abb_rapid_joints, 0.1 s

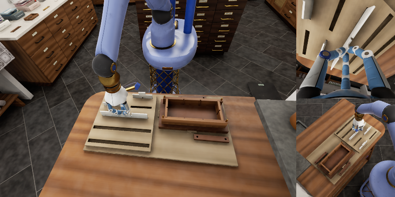R joints 18 40 1 94 -1 45 -17, 539 -150 80, 0 0 -100, 100 0 0, 7, tips 0 -9 147, 11 7 147, -10 7 146. Torso joints 580. Base. Camera 884 56 610, -62 -14 -77, -13 99 -8
MoveAbsJ [18.2,40.3,1.0,94.5,-0.9,45.0,-16.8], vmax, fine, tool0;
g_MoveTo 6.8;
Set_thumb [0.0,-8.9,146.8];
Set_index [11.2,6.9,147.0];
Set_middle [-10.2,6.7,146.5];
Set_torso [580.0];
Set_base [0.0,0.0,0.0];

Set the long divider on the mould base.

MoveAbsJ [17.9,36.9,1.1,93.9,-0.8,49.0,-16.5], vmax, fine, tool0;
g_MoveTo 0.0;
Set_thumb [0.0,-1.4,143.1];
Set_index [7.2,2.1,144.7];
Set_middle [-7.3,1.4,144.1];
Set_base [0.1,0.0,0.0];
